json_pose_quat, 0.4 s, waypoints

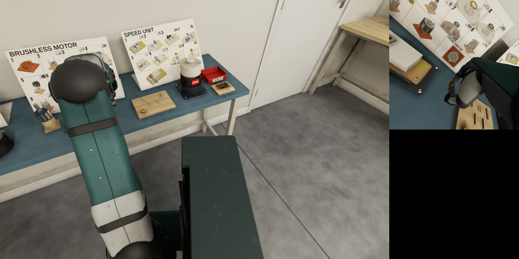R 293 -611 69, 0 -1 -100, 33 -94 1, 8, tips 17 29 107, 18 58 109, 6 45 64. Base. Head -92 48. Camera -63 94 641, -2 -67 -74, -100 4 0
{"arm": {"position": [0.293, -0.611, 0.069], "rotation": [0.005, 0.986, 0.169, 0.002], "gripper": 0.008, "thumb": [0.017, 0.029, 0.107], "index": [0.018, 0.058, 0.109], "middle": [0.006, 0.045, 0.064]}, "base": [0.000, 0.000, 0.000], "head": [-1.607, 0.836]}

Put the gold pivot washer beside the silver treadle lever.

{"arm": {"position": [0.390, -0.576, 0.070], "rotation": [0.004, 0.970, 0.244, 0.002], "gripper": 0.000, "thumb": [0.017, 0.032, 0.104], "index": [0.019, 0.052, 0.106], "middle": [0.006, 0.045, 0.063]}, "head": [-1.605, 0.837]}
